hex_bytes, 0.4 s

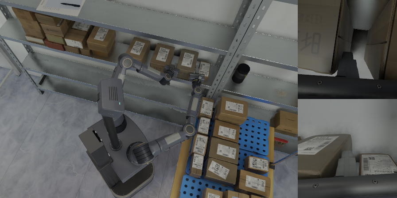R 402 1470 1102, 9 -5 99, 100 -1 -9, 0. L 241 1467 1119, 43 34 84, -90 7 44, 0. Base. Camera 2583, 2 87 49, 100 -2 0

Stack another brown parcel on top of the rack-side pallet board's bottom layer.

8007C0807800800800FF37FB7BC8157FD7F07FBFFF800800800
